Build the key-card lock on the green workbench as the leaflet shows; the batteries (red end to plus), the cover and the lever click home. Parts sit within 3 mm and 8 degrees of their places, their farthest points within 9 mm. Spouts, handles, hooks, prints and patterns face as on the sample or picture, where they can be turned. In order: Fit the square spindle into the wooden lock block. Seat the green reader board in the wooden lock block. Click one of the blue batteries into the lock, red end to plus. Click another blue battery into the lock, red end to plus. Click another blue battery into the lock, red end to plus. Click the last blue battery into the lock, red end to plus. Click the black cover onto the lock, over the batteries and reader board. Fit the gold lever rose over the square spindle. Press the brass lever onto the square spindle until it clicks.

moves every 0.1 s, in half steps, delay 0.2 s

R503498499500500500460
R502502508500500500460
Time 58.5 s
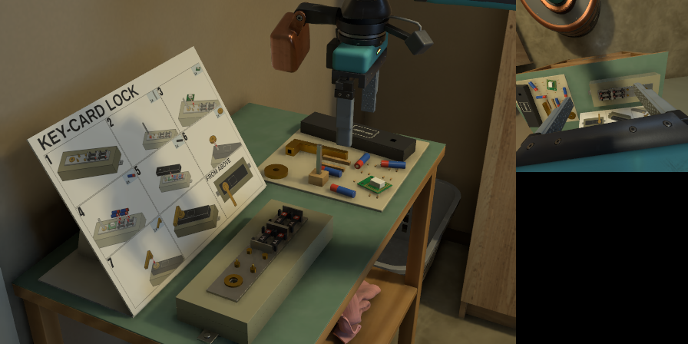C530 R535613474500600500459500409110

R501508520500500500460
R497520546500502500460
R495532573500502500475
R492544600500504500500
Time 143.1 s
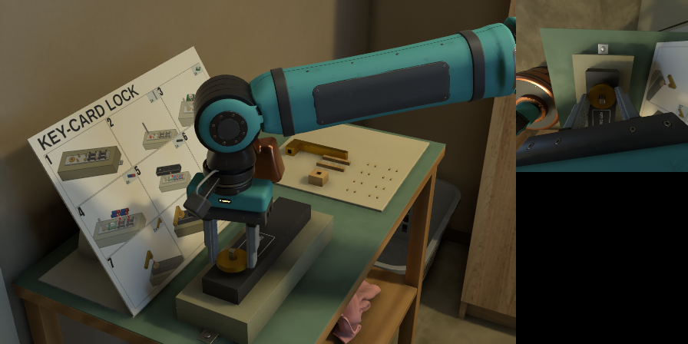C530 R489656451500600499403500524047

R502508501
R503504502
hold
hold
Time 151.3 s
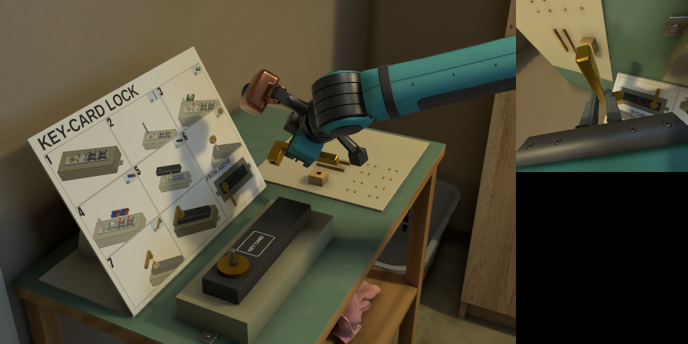C530 R513651525472567569460557428014

R466464354547500471500
R464464353547502471500
R464464353547502471500
R464466350546500473500
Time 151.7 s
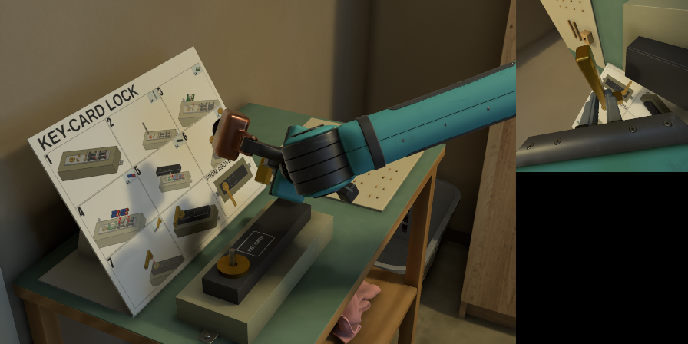C530 R507645499481548586471581448014

R465464351545500474500
R464466353545500474500
R465474356545502474500
R467488364542502475500
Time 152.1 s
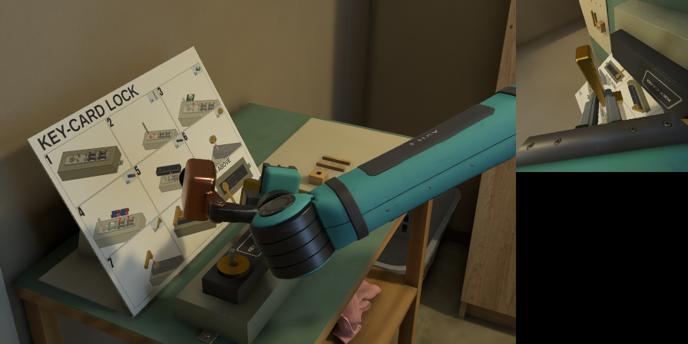C530 R501638473487525596485595473014

R475506395535502480500
R484522437523500486500
R492522476
R499512494503500495500
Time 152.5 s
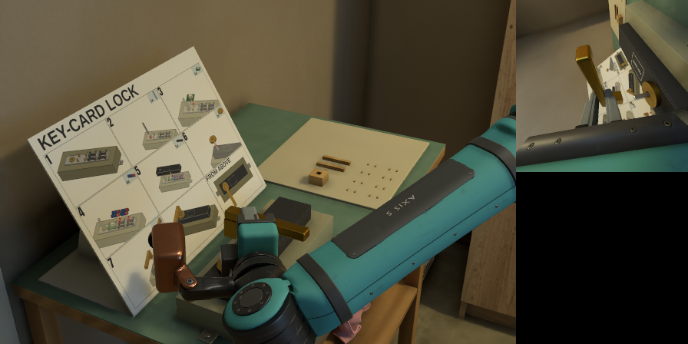C530 R495637450489503599497600497014

R502502501
hold
hold
hold
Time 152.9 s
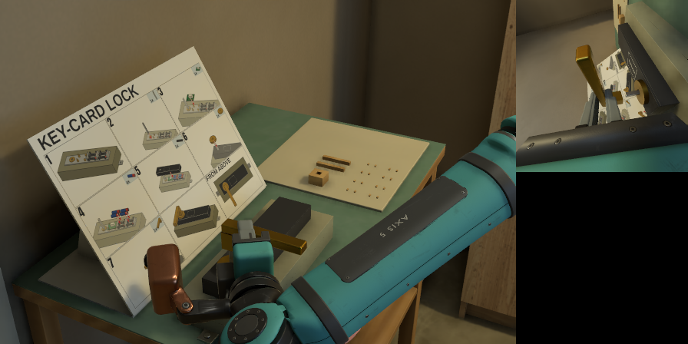C530 R494640448489500599500600500014

hold
R502498504
R504496505
hold
R503496502
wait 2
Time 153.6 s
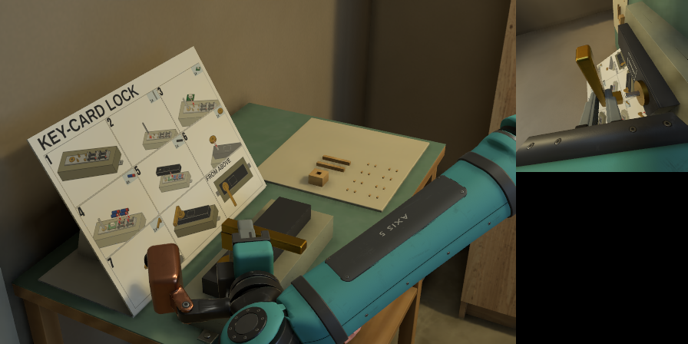C530 R494640449489500599501600500014

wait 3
R503498502
R503504502
R503508502
R503510502
